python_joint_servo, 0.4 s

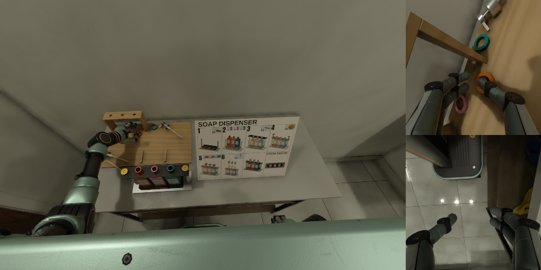R joints -58 31 134 17 -72 22, 129 -303 818, 0 0 -100, 100 0 0, 59, tips 0 -39 145, 12 38 146, -12 38 146. L joints 16 20 64 54 -40 -17, 652 342 838, 72 -27 -64, -69 -28 -67, 14, tips 0 16 145, 12 -15 147, -12 -15 147. Torso joints 796. Base. Camera 123 -3 1545, 56 -3 -83, -5 -100 0
right.servo_j([-1.012, 0.548, 2.334, 0.290, -1.265, 0.388])
right.gripper.move(0.059)
right.move_thumb(0.000, -0.039, 0.145)
right.move_index(0.012, 0.038, 0.146)
right.move_middle(-0.012, 0.038, 0.146)
left.servo_j([0.272, 0.351, 1.125, 0.948, -0.707, -0.303])
left.gripper.move(0.014)
left.move_thumb(0.000, 0.016, 0.145)
left.move_index(0.012, -0.015, 0.147)
left.move_middle(-0.012, -0.015, 0.147)
torso.move(0.796)
base.move(0.000, 0.000, 0.000)

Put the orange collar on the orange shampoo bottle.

right.gripper.move(0.060)
right.move_index(0.012, 0.039, 0.147)
right.move_middle(-0.012, 0.039, 0.147)
left.servo_j([0.246, 0.357, 1.160, 0.944, -0.708, -0.286])
left.move_thumb(0.000, 0.016, 0.146)
